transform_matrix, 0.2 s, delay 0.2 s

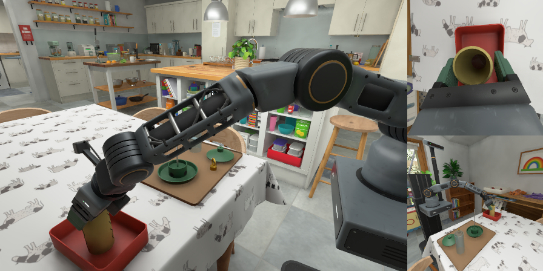R 660 388 116, 62 5 -78, 8 -100 -1, 71. Camera 290 600 444, 41 -82 -40, -89 -45 1
matrix: 0.778 0.079 0.624 0.660 0.057 -0.997 0.055 0.388 0.626 -0.007 -0.780 0.116; gripper: 0.071

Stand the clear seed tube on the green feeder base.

matrix: 0.778 0.079 0.623 0.648 0.056 -0.997 0.055 0.387 0.625 -0.008 -0.780 0.132; gripper: 0.082
